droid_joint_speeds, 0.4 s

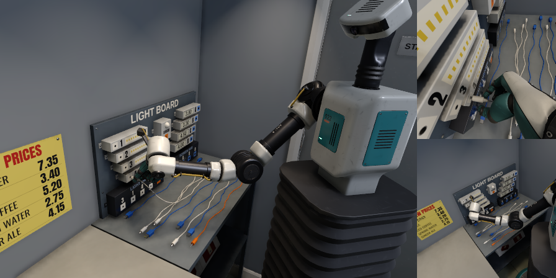R joints 39 -3 62 -36 -91 146, 613 -318 146, 64 -15 -75, -60 -71 -37, 9, tips 15 30 124, 15 64 125, 6 43 74, -10 40 67, -21 39 60. Torso joints 457. Base. Camera 594 624 701, -24 -90 -38, -97 23 6

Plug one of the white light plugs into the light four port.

[-0.02, 0.01, 0.03, 0.01, -0.01, -0.01, 0.99, 0.001, 0.012, 0.000, 0.000, -0.015, 0.000, 0.000, 0.000, 0.000, 0.000, 0.000, 0.000, 0.000, 0.000, 0.000, 0.000, 0.000, 0.000, 0.000]
